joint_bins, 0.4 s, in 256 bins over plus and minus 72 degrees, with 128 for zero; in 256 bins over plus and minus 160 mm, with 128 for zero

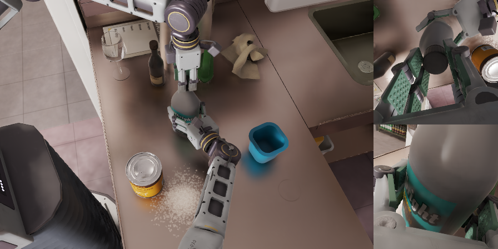R joints 87 37 -115 80 14 47 -116, 624 9 115, -1 99 -17, 100 1 -1, 76. L joints 116 12 -108 70 118 -89 37, 625 -3 273, -1 1 -100, -28 -96 -1, 34. Torso joints 374. Camera 364 -458 930, 25 43 -86, 87 -50 0

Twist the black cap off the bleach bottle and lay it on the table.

128 128 128 128 128 128 128 152 133 126 120 128 135 132 191 1 128
